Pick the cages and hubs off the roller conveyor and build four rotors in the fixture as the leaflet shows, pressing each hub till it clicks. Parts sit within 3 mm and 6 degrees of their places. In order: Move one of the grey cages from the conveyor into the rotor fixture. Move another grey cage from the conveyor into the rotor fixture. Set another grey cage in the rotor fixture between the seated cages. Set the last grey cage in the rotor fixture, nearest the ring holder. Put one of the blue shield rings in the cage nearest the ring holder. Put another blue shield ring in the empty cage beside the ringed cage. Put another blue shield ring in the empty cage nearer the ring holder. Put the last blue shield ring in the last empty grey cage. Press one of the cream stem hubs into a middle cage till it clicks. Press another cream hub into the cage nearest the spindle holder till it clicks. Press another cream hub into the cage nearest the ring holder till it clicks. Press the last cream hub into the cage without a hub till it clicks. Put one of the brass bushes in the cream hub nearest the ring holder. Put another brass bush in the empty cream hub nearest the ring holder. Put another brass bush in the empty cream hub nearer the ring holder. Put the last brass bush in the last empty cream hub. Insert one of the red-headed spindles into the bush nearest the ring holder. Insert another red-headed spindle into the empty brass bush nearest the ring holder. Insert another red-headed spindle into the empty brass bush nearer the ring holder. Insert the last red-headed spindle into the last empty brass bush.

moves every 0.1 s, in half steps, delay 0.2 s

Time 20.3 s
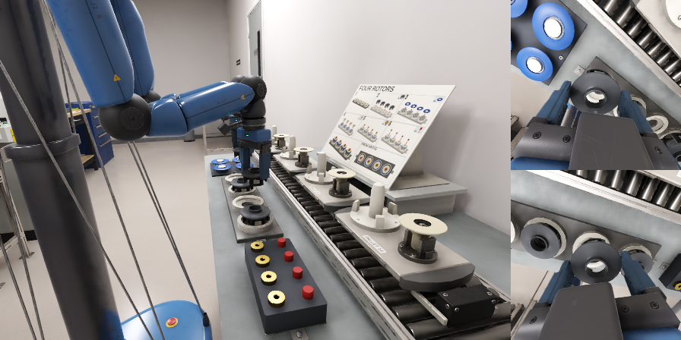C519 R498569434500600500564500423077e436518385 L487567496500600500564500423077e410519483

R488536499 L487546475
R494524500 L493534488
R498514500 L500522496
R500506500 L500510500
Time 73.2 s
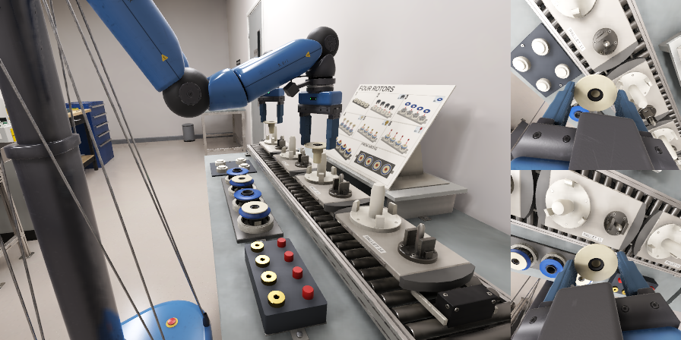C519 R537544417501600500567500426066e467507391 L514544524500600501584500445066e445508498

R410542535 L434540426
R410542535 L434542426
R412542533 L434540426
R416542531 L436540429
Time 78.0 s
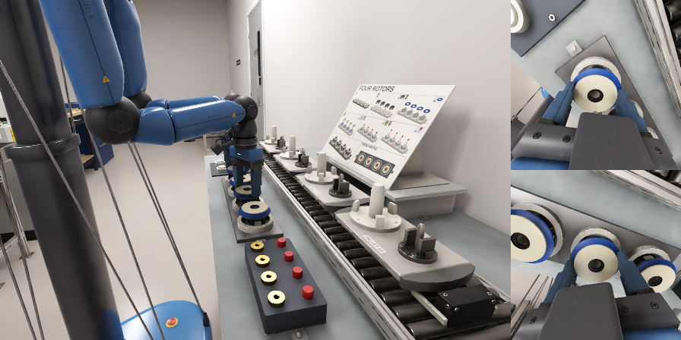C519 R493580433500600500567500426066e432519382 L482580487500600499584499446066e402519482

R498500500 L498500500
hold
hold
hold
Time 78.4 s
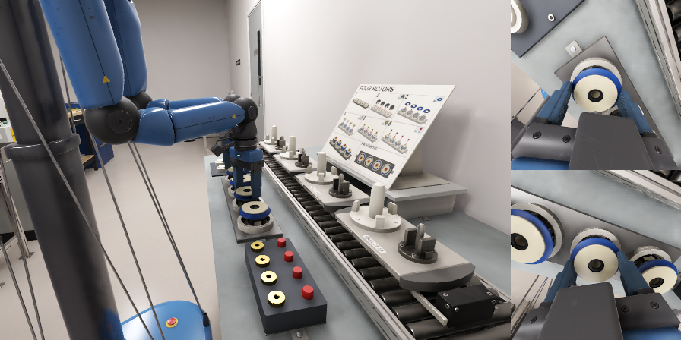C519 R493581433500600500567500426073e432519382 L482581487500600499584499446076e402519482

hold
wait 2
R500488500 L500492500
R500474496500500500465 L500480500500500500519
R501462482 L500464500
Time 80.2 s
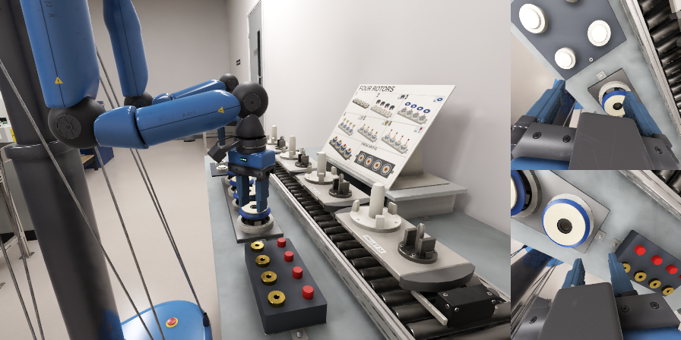C519 R498571386500600500580500441040e419519376 L476564514501600499584499446094e404519482

R505526452498496500500 L492500540502500502500
R502526472 L495500526
R501518490 L497500516
R500508498
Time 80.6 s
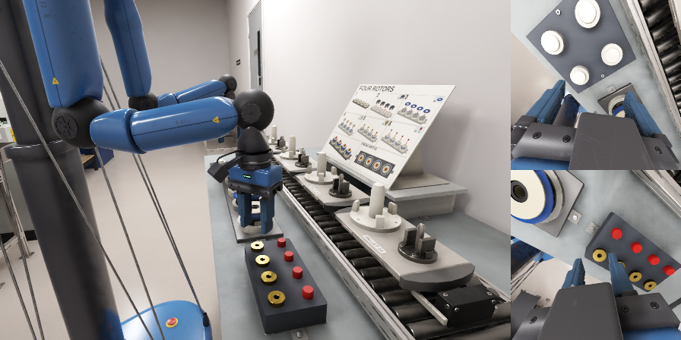C519 R500575370500600500584500445040e421519377 L474564525500600500584499446094e407519484

hold
hold
hold
R500508500
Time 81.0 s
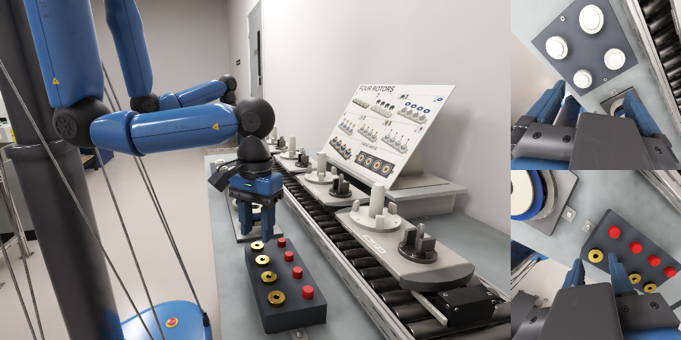C519 R500577369500600500584500445040e421519377 L473564527500600500584500446094e407519484

R500518500
R500526500
R502530500
R500522500
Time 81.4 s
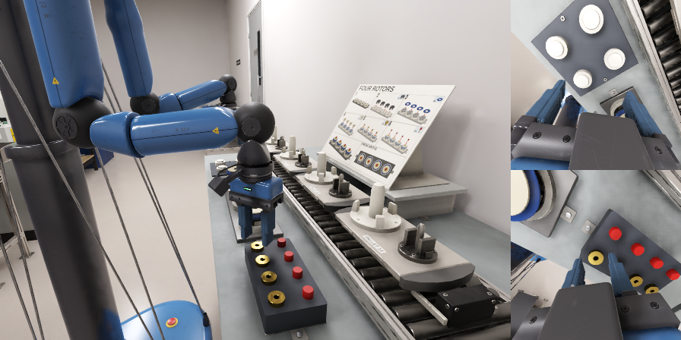C519 R500580369500600500584500445040e421519377 L473564527500600500584500446094e407519484

R500512500
R500506500
hold
hold
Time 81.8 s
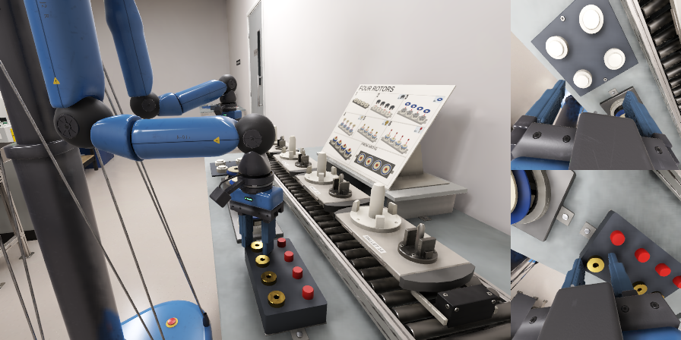C519 R500584369500600500584500445040e421519377 L473564527500600500584500446094e407519484

R500498500500500500474
hold
R500500500
hold
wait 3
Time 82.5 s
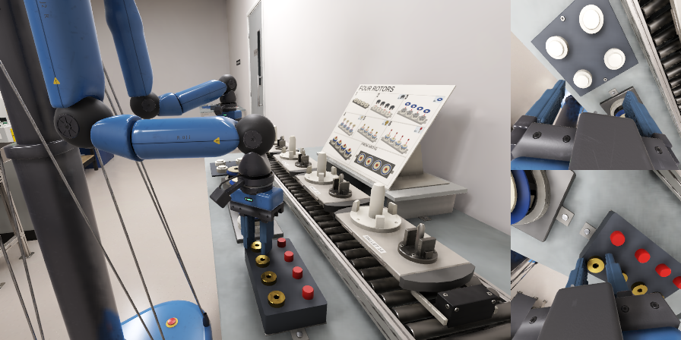C519 R500585369500600500584500445027e421519377 L473564527500600500584500446094e407519484

hold
R500486500
R500470500
R500454502
R498442506
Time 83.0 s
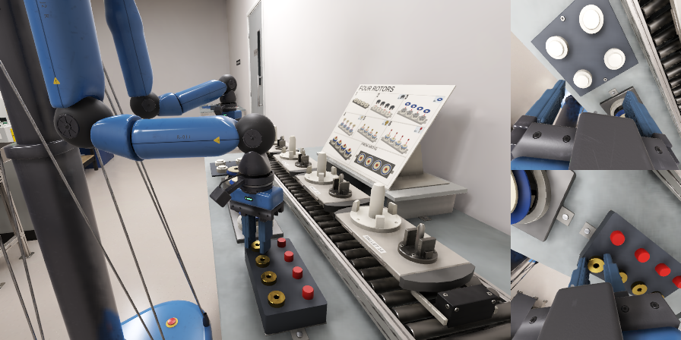C519 R500583369500600500584500445026e421519377 L473564527500600500584500446094e407519484

R495446524
R493458548
R488476575
R485488595
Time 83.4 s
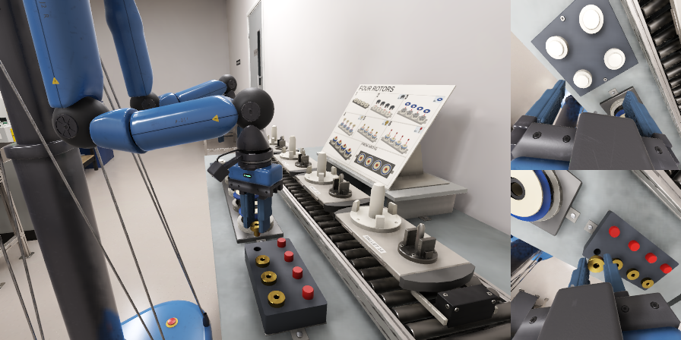C519 R500572371500600499584499445026e420519377 L473564527500600500584500446094e407519484

R486496605
R486500607
R484500605
R484500605
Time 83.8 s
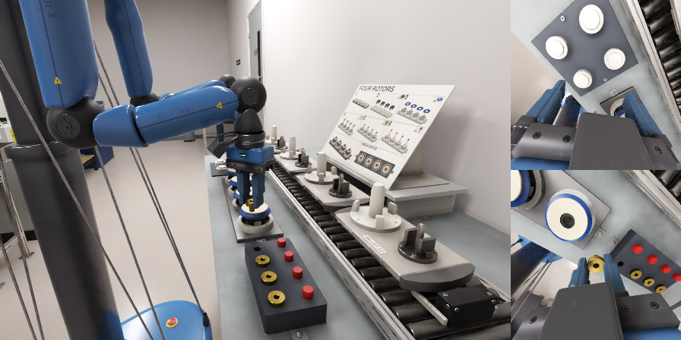C519 R497568391500600499584499445026e419519375 L473564527500600500584500446094e407519484

R486500607
R486500607
R484500607
R484502607
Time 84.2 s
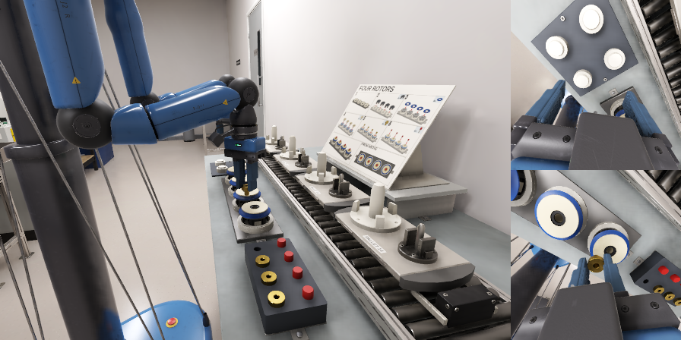C519 R493569414500600499584499445026e424519376 L473564527500600500584500446094e407519484

R486500607
R486500607
R486500607502498500500
R486500607
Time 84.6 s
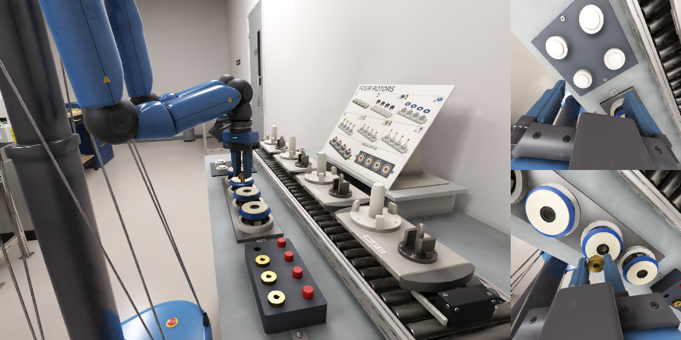C519 R489569438500600499584499445026e432518383 L473564527500600500584500446094e407519484

R486500607502500500500
R486500605
R486500601
R487502595
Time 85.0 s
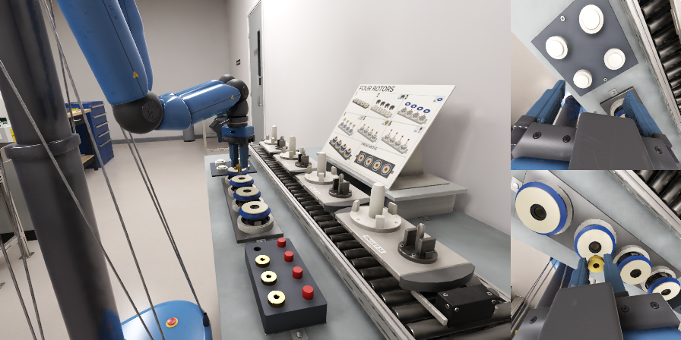C519 R486569462500600499584499446026e440515397 L473564527500600500584500446094e407519484

R488506579
R491510559
R496514534
R499514514
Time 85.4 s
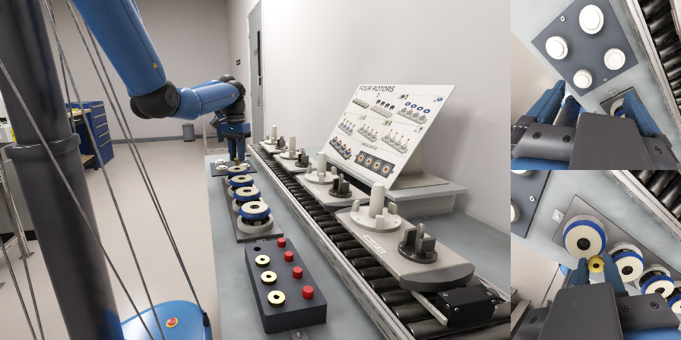C519 R483570482500600499584499446026e444509412 L473564527500600500584500446094e407519484

R500508504
hold
hold
hold
